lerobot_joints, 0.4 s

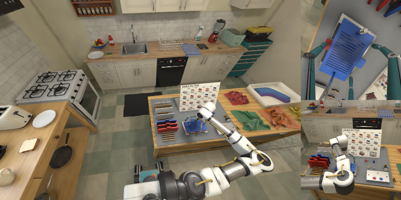R joints 90 87 -89 117 88 -87 30, 456 -496 59, 3 0 -100, 100 0 3, 165, tips 0 -96 199, 74 42 199, -73 43 199. Torso joints 334. Base. Camera 91 -19 992, 60 -6 -79, -11 -99 -1
{"j1.pos": 90.3, "j2.pos": 86.6, "j3.pos": -89.1, "j4.pos": 116.9, "j5.pos": 88.1, "j6.pos": -87.4, "j7.pos": 30.4, "grip.pos": 94, "thumb_x.pos": 0.0, "thumb_y.pos": -96.4, "thumb_z.pos": 199.4, "index_x.pos": 73.6, "index_y.pos": 42.5, "index_z.pos": 199.5, "middle_x.pos": -73.1, "middle_y.pos": 42.8, "middle_z.pos": 199.5, "t1.pos": 334.0, "forward.pos": 0.0, "left.pos": 0.0, "turn_left.pos": 0.0}

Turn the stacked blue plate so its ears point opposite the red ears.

{"j1.pos": 92.1, "j2.pos": 86.8, "j3.pos": -87.0, "j4.pos": 117.2, "j5.pos": 89.8, "j6.pos": -90.5, "j7.pos": 30.4, "grip.pos": 93, "thumb_x.pos": 0.0, "thumb_y.pos": -95.1, "thumb_z.pos": 199.7, "index_x.pos": 73.6, "index_y.pos": 42.3, "index_z.pos": 199.6, "middle_x.pos": -73.2, "middle_y.pos": 42.8, "middle_z.pos": 198.9, "t1.pos": 334.0, "forward.pos": 0.0, "left.pos": 0.0, "turn_left.pos": 0.0}
